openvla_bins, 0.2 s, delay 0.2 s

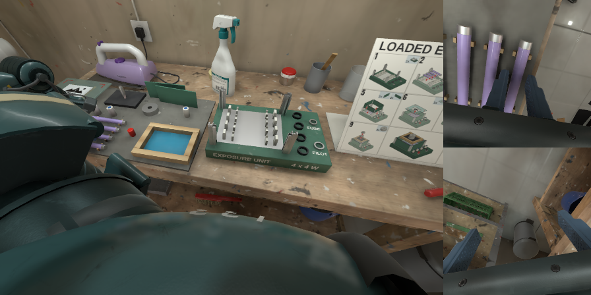R 450 231 149, 1 64 77, -42 -69 58, 110. L -399 -19 526, 0 64 77, -20 75 -63, 25. Base. Head 36 50. Camera 425, 0 -64 -77

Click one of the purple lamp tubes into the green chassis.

128 128 128 128 128 128 255 128 128 128 128 128 128 56 128 128 128 128 128
